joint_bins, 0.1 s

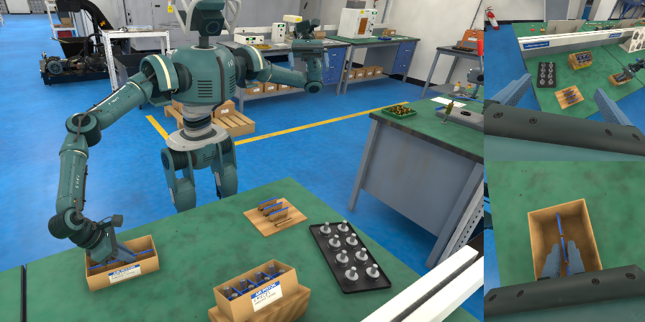R joints 51 68 -74 47 -50 77 -113, 426 -520 40, 13 57 -81, 97 -23 0, 14. L joints 61 57 -7 132 -91 88 22, 398 200 487, 68 -55 -48, -64 -76 -4, 110. Torso joints 486. Base. Camera 1081 -675 726, -66 56 -51, 63 78 4

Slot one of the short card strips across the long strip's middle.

128 128 128 129 128 128 128 32 128 128 128 128 128 128 128 255 128 128 128 128
